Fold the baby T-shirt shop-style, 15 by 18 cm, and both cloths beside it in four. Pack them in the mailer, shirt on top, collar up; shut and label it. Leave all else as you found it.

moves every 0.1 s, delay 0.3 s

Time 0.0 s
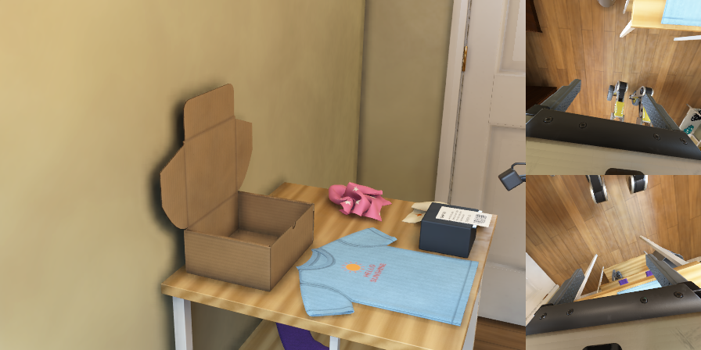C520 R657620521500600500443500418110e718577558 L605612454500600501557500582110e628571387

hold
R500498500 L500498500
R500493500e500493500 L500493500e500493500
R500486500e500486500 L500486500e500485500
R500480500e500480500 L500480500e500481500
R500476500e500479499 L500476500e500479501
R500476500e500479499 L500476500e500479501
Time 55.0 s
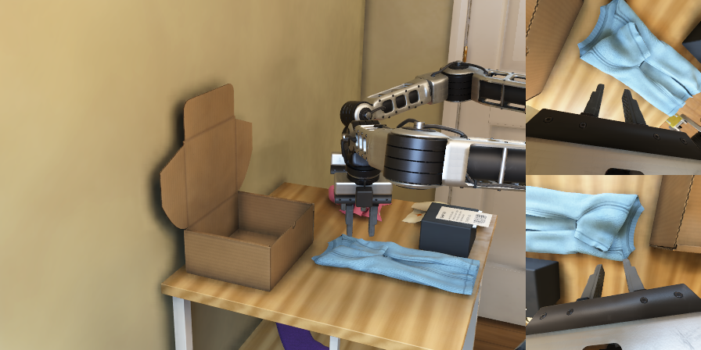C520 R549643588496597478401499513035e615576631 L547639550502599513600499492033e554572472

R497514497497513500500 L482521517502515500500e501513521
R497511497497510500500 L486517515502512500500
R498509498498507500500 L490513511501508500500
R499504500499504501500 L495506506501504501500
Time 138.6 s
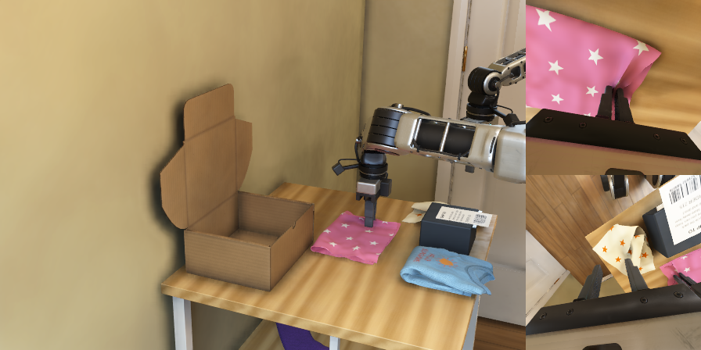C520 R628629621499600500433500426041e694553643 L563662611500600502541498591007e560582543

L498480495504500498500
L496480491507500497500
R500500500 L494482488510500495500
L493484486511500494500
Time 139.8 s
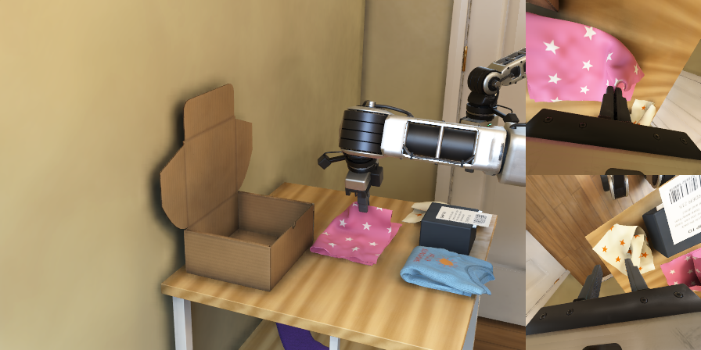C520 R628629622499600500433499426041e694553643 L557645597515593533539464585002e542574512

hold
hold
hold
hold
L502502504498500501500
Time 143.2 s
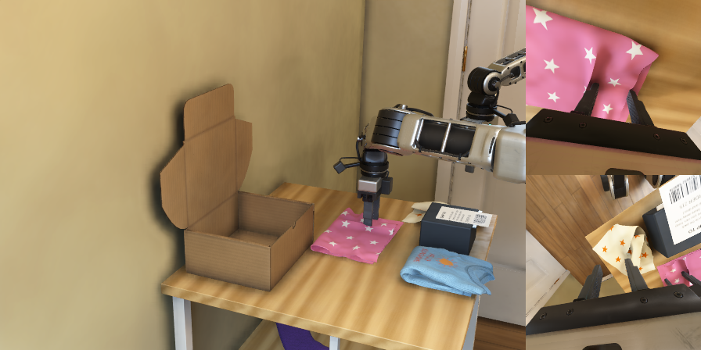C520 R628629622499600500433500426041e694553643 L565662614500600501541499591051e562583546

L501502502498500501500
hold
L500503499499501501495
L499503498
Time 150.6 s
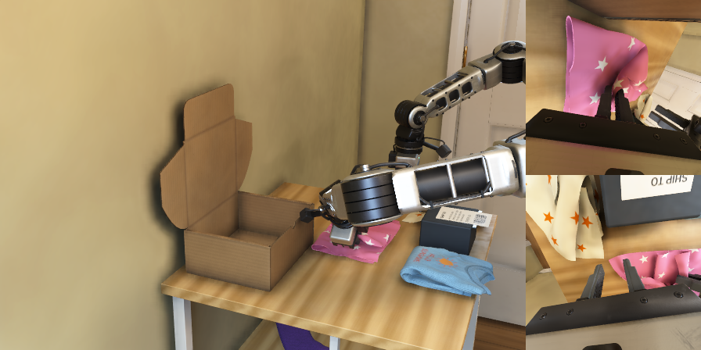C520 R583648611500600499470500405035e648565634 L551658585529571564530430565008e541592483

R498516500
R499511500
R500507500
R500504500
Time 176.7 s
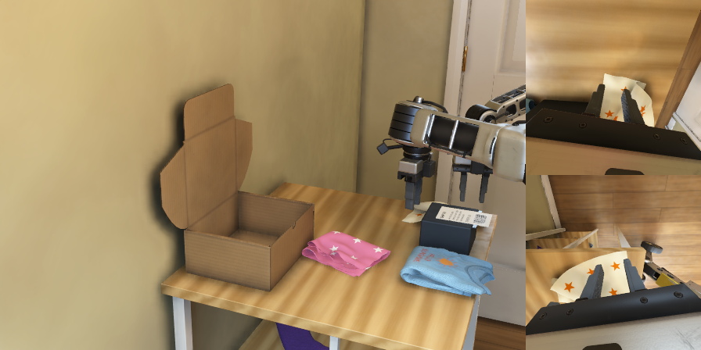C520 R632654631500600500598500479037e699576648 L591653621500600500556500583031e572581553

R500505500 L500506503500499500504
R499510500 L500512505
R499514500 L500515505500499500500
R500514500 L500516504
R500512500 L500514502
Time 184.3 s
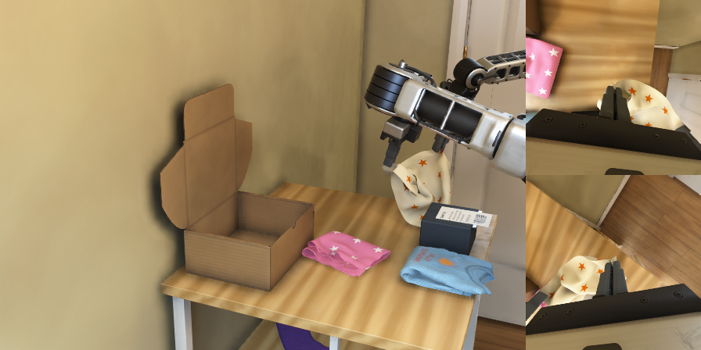C520 R609622643477595522589512543003e692564647 L573622616482595526557489582002e557560536

R476474508505486505500 L487474497504496505500
R476474508504485505500 L488474497504496505500
R476474508504486504500 L489474498503496504500
R477475508503487504500 L489474499503496504500
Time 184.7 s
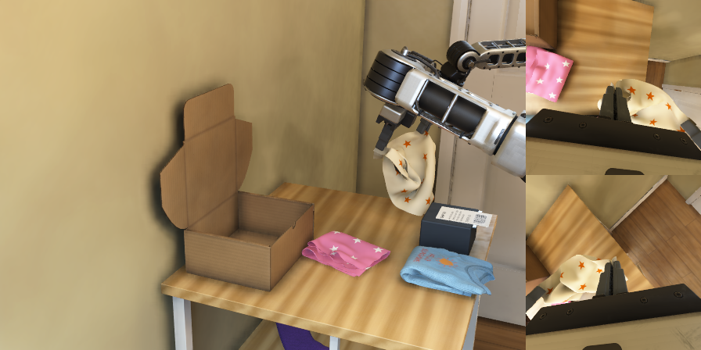C520 R598610647466591522576514563003e689561646 L567611614473591531552487584002e556554531

R477474508503488504500 L489474499502495504500
R477474508503488504500 L490474499502495504500
R477474507503488504500 L490474500502495504500
R478475507502489504500 L491475500502495504500e507487498
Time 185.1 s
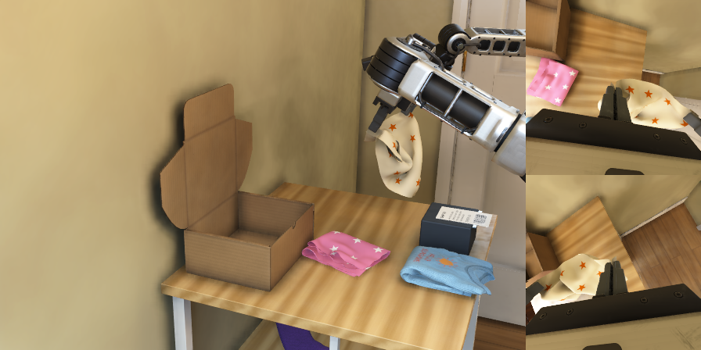C520 R588599650456588518561514578003e685559645 L562599613465588533548486587002e556548528

R482479506502491503500 L493479501502496503500
R487485505502493502500 L495485500501497502500
R493492502 L497492500
R498498501500499500500
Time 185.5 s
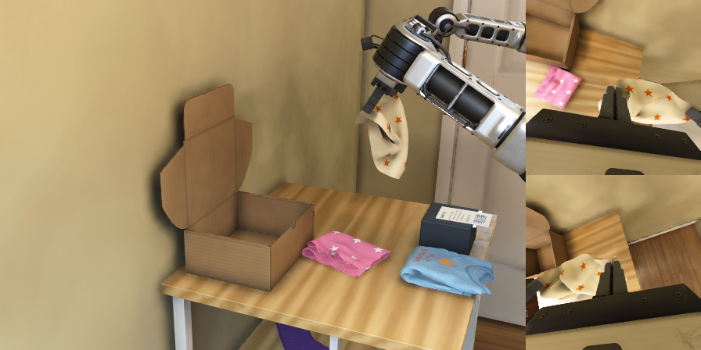C520 R578588653448585513546514588003e678557644 L558588613458585533542486590002e559543527

hold
hold
hold
hold
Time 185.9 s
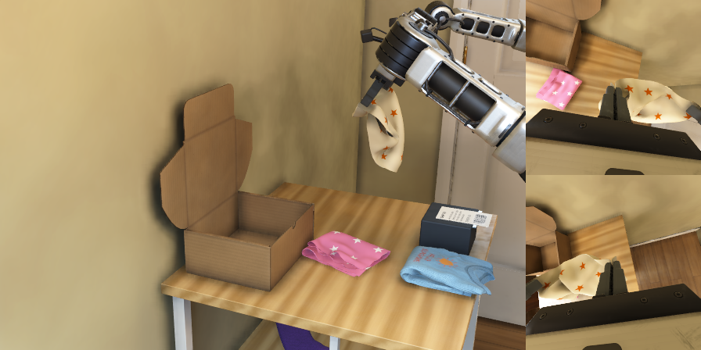C520 R576585654447584511541514590003e675556643 L557585613457584532541486590002e560541527

hold
hold
hold
hold
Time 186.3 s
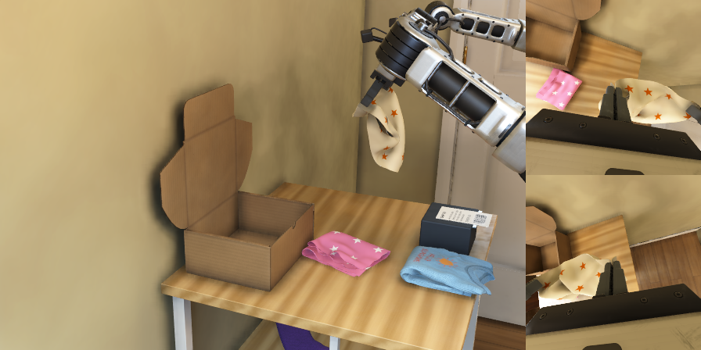C520 R576585654447584511541514590003e675556643 L557585613457584532541486590002e560541527

hold
hold
hold
hold
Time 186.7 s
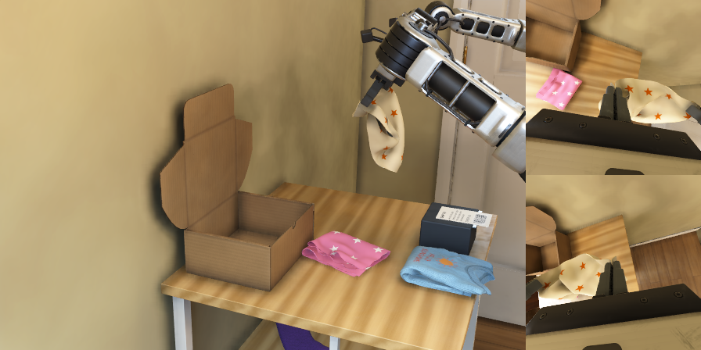C520 R576585654447584511541514590003e675556643 L557585613457584532541486590002e560541527

hold
hold
hold
hold
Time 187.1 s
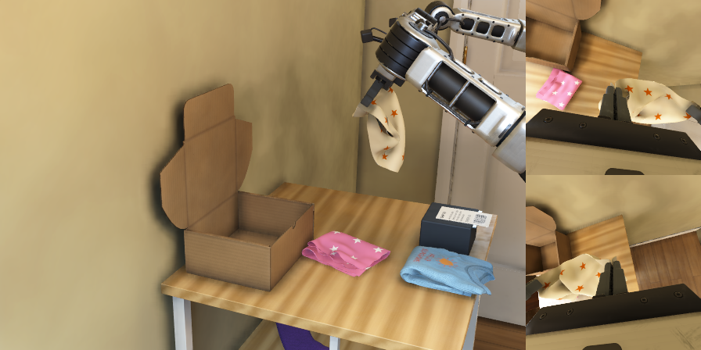C520 R576585654447584511541514590003e675556643 L557585613457584532541486590002e560541527

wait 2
R500500500500500502500 L500500499501500501500
R500500501500500503500 L499500497502500502500
R501500502501501504500 L498499495503499503500
R501500503501501505500 L497499493503499504500
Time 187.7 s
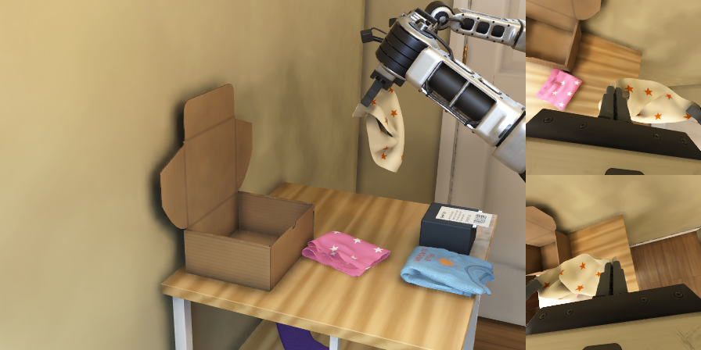C520 R576585654447584511541514590003e675556643 L557585613457584532541486590002e560541527

R501500503501501506500 L497500493504499505500
R501499503501501506500 L497500493504499505500
R501499502501500505500 L497500495503499504500
R501499501501500504500 L497499496502499503500
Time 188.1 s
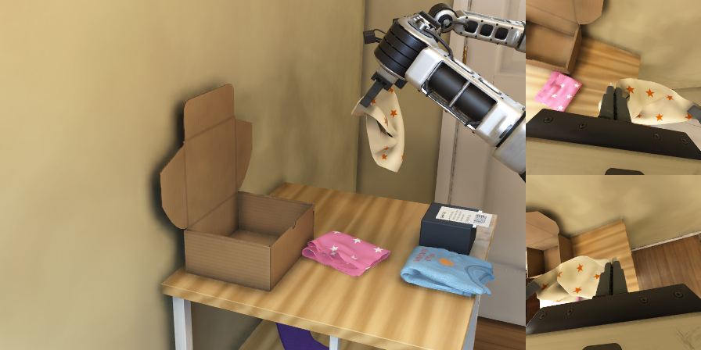C520 R576585655442581513541515590003e678557644 L556585611453581535541484590002e559541524

hold
R501500500
hold
hold
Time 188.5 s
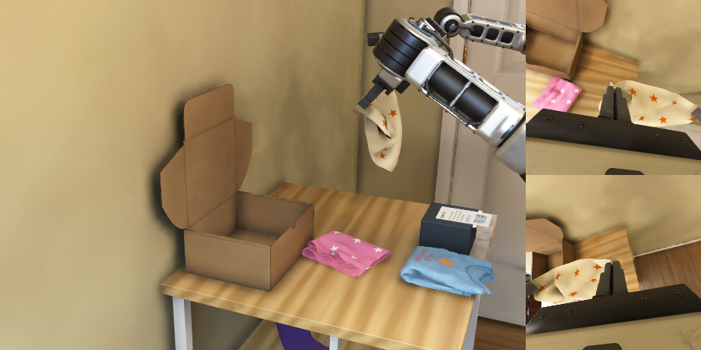C520 R576585656436576515541517590003e682559645 L555585609447576539541483590002e558540521

hold
hold
hold
hold
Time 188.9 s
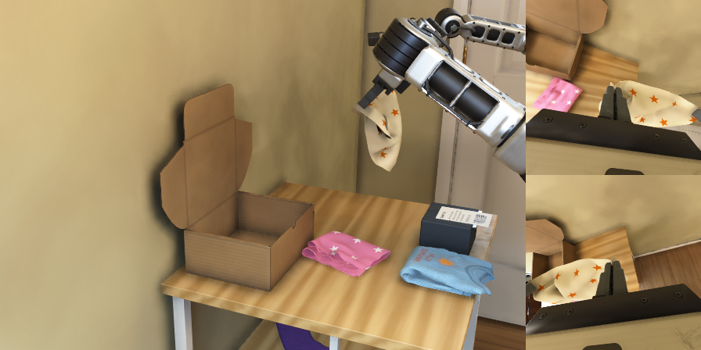C520 R577585656436575515541517590003e682559645 L555584609447575539541483590002e558540521

hold
hold
hold
hold
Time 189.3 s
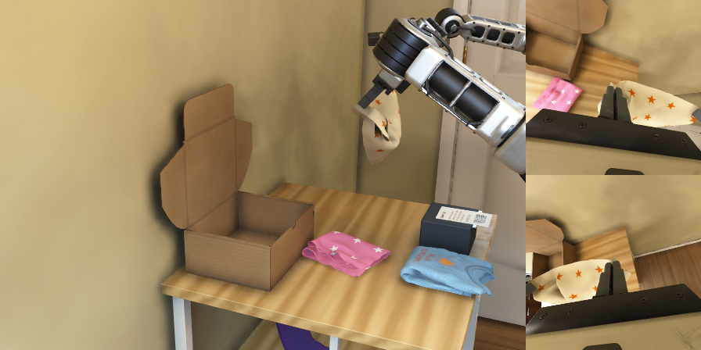C520 R577585656436575515541517590003e682559645 L555584609447575539541483590002e558540521

hold
hold
hold
hold
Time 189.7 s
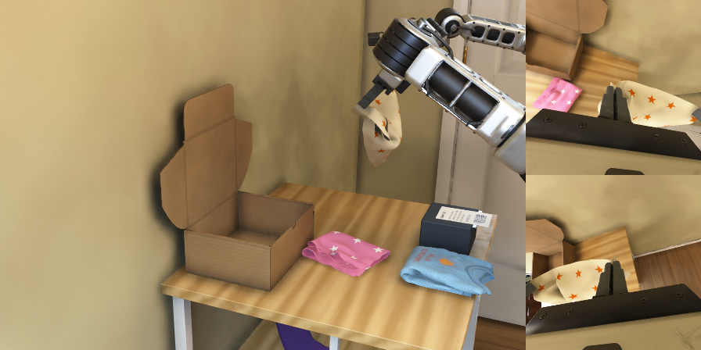C520 R576585656436575515541517590003e682559645 L555584609447575539541483590002e558540521

hold
hold
hold
hold
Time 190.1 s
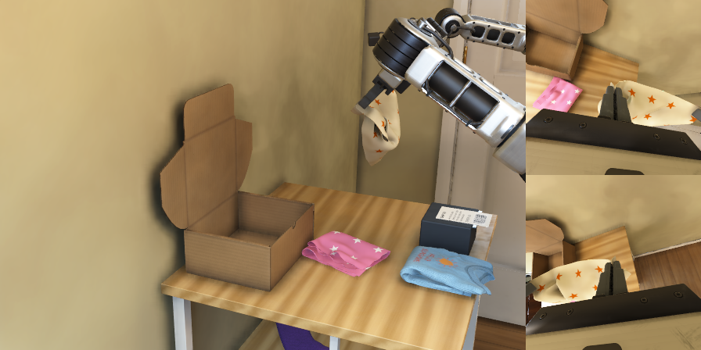C520 R576585656436575515541517590003e682559645 L555584609447575539541483590002e558540521

hold
hold
hold
hold
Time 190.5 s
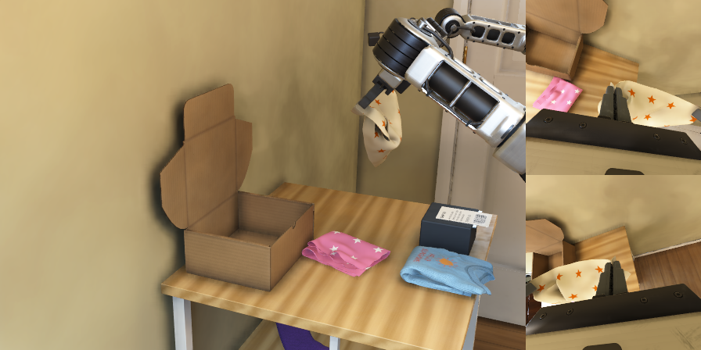C520 R576585656436575515541517590003e682559645 L555584609447575539541483590002e558540521

hold
hold
R500500500500500502500 L500500499501500501500
R500500501500501504500 L499500498503499502500
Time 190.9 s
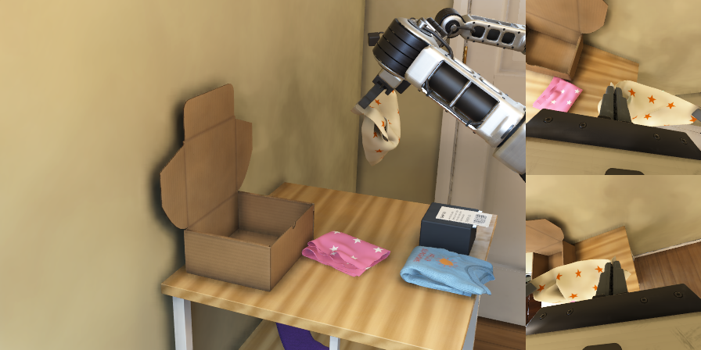C520 R576585656436575515541517590003e682559645 L555584609447575539541483590002e558540521

R500499501500501506500 L498499497505499504500
R500499501500501507500 L498499496505499505500
R501500501500502508500 L497500495505498506500e501495494
R501500501500502508500e512503501 L498500495506498506500
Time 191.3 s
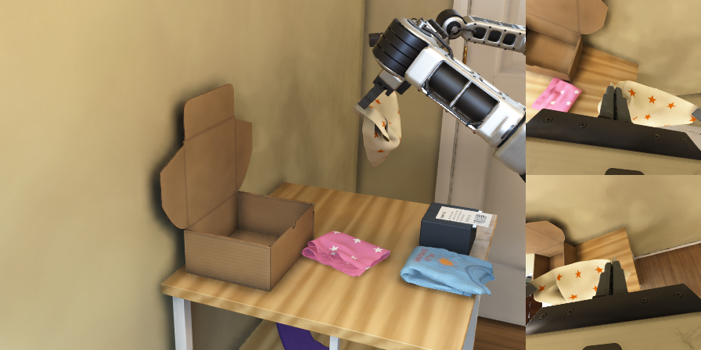C520 R577585656434574515541518589003e683560646 L555584608446574540540481590002e557540520

R501499501500501506500 L499499496505499504500
R500499500500500504500 L499499498503499503500
R500501500500500502500 L499500499
hold
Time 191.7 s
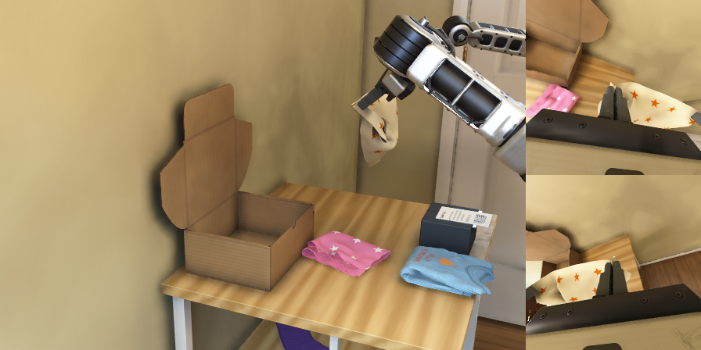C520 R577584657426566517541523588003e688562646 L554584606439565544540477589002e557538518

hold
hold
hold
hold
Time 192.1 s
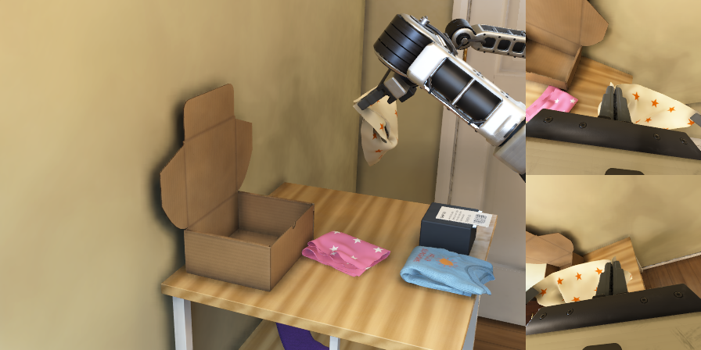C520 R577584657424563517540524588003e690563646 L554584606437562546540476588002e557538517

hold
hold
hold
hold
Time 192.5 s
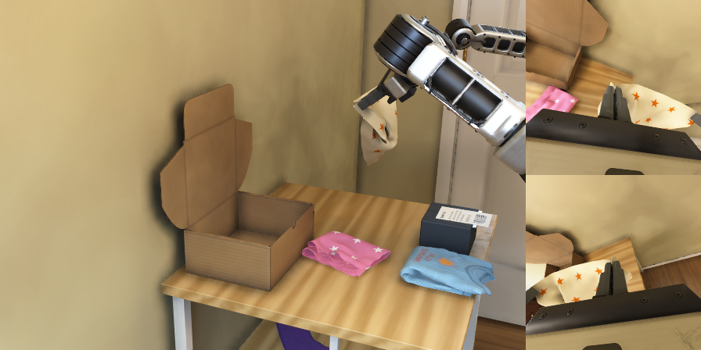C520 R577584657424563517540524588003e690563646 L554584606437562546540476588002e557538517

hold
hold
hold
hold
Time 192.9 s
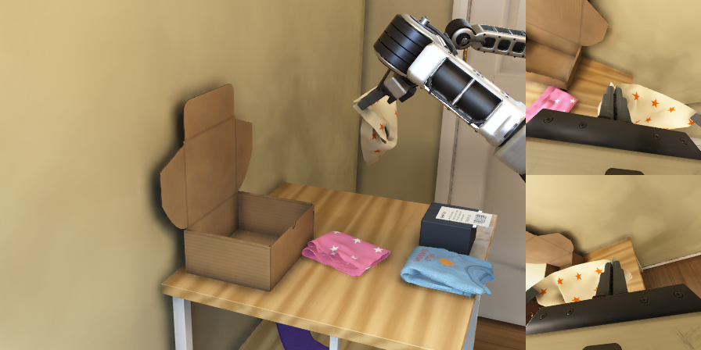C520 R577584657424563517540524588003e690563646 L554584606437562546540476588002e557538517

hold
hold
hold
R492493501500499496500 L494493506497501497500
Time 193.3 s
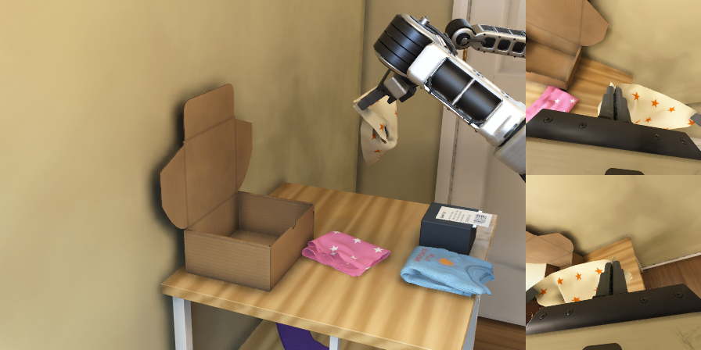C520 R577584657424563517540524588003e690563646 L554584606437562546540476588002e557538517

R483485503501499493500 L488485512495502495500
R473476508501499494500 L477476515496501496500
R474474510 L475474513
R504495498 L503495499e503496499
R538521484 L538521483e503494496
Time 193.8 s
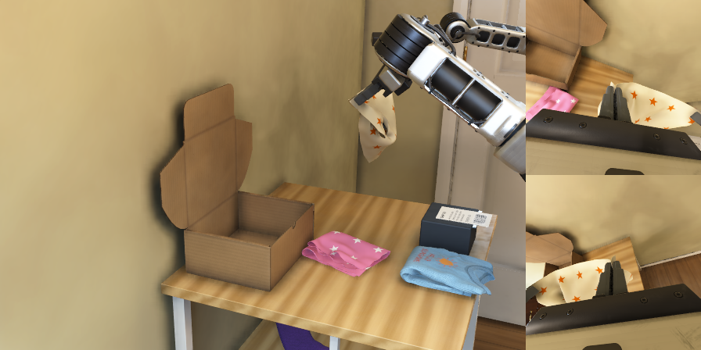C520 R573581657427567517540522589003e684560646 L551581608440567544540478589002e557538518

R556533477 L555532475e504495500
R556536474 L556535474e507495508
R542529479 L541528480e507497510
R520514490 L520514490
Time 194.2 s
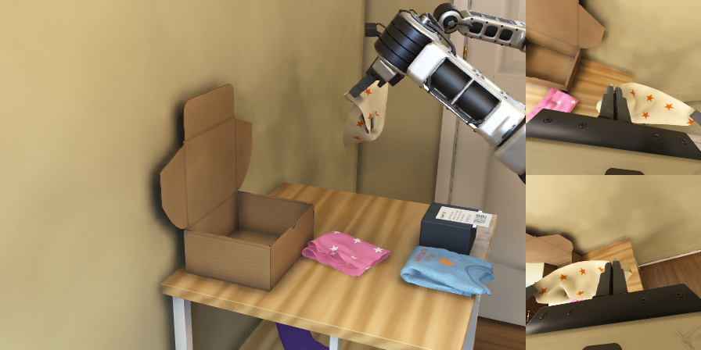C520 R575579656429568517541520589003e684559645 L553580608441568543541479589002e558537518

R492497503 L492496504
R464479516 L465479517
R448468523 L448468523
R445465525e442481494 L444465525e496503495
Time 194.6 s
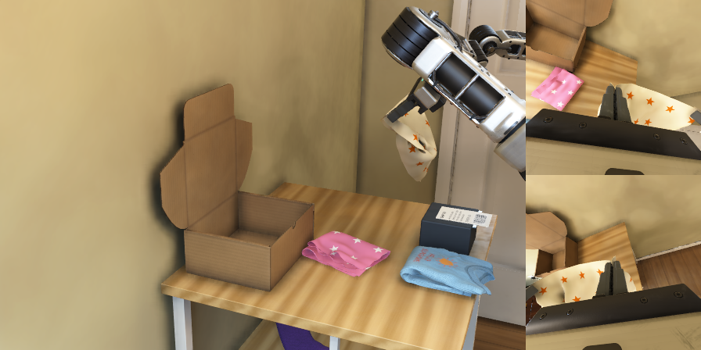C520 R592590648428568517541520589003e702565646 L570590600440568543541479589002e561535521

R449466523e444483489 L449467523e500502501
R469478514e465490491 L469479514e500501503
R493495503 L493495503
R523513492 L524513490
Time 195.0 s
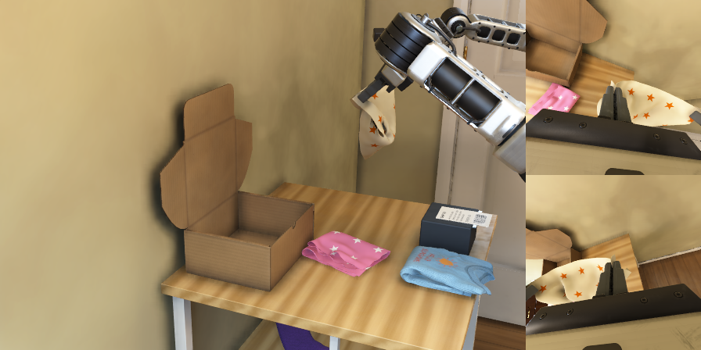C520 R573579657429569516540521589003e682558645 L551579609441569542540479589002e558537518

R546528481 L546527480
R555534475 L554534476e505495501
R556536474 L555535475e509494507
R543528480 L542528480e508496509
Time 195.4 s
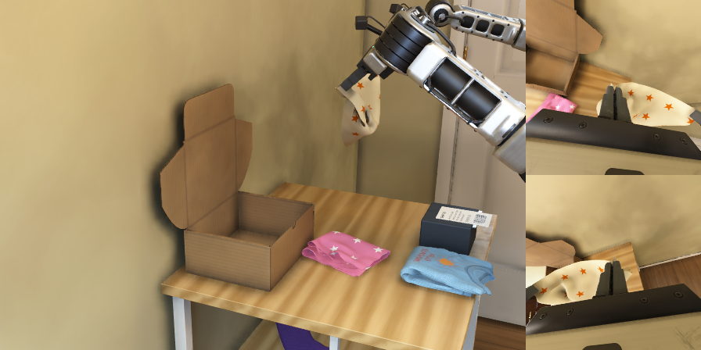C520 R569576659429568517541520589003e678557644 L547576610441568543540479589002e558537518

R520514490 L520513490
R487498505 L488497505
R453483521 L454483521
R449481523 L449482523
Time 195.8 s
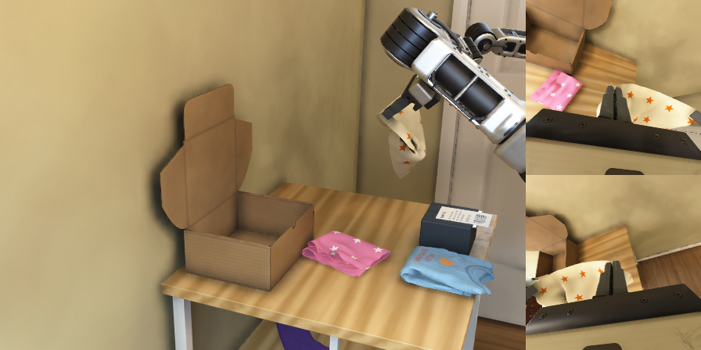C520 R591589649428567517541520589003e701564646 L569590601440567543541479589002e561535520

R473490511 L472491512
R496496503
R502498501 L502498500
hold
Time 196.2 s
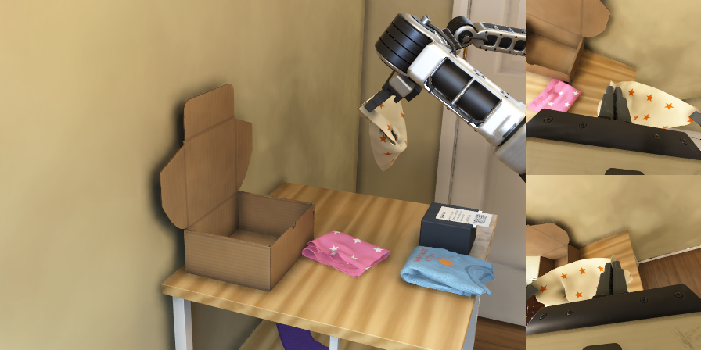C520 R577585655429569516540521589003e687561646 L555585606441569542540479589002e558538519

hold
hold
hold
hold
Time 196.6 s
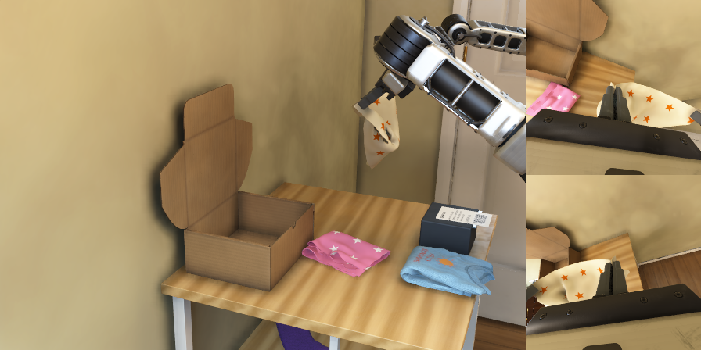C520 R576584656429568517540520589003e686561646 L554584607440568543540479589002e558538519

hold
hold
hold
hold
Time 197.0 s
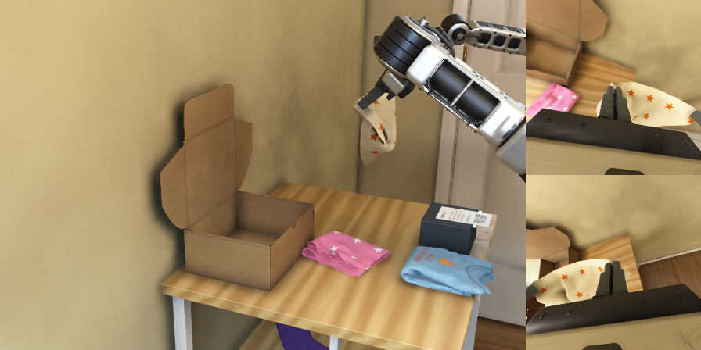C520 R576584656429568517541520589003e686561646 L554584607440568543540479589002e558538519

hold
hold
hold
hold
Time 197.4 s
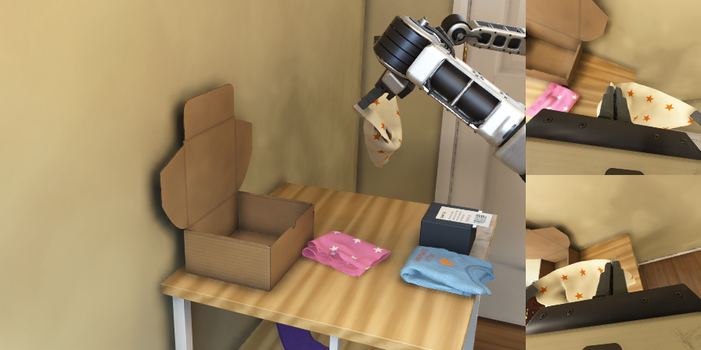C520 R576584656429568517541520589003e686561646 L554584607440568543540479589002e558538519

hold
hold
hold
hold
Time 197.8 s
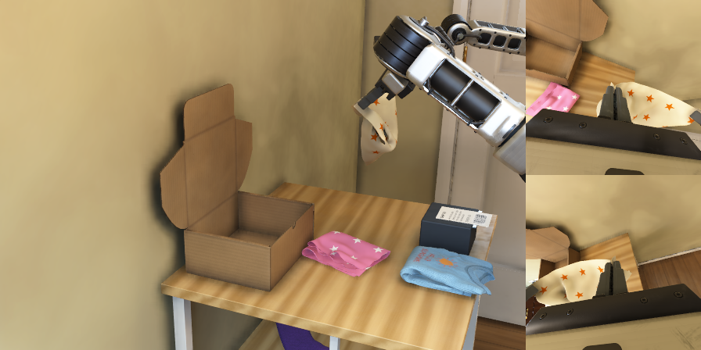C520 R576584656429568517541520589003e686561646 L554584607440568543540479589002e558538519

hold
hold
hold
hold
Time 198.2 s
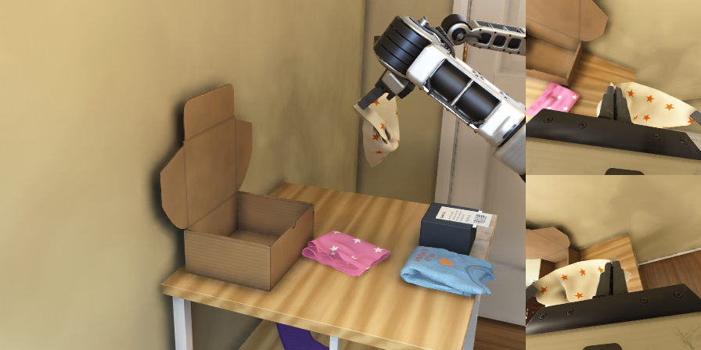C520 R576584656429568517541520589003e686561646 L554584607440568543540479589002e558538519

hold
hold
hold
hold
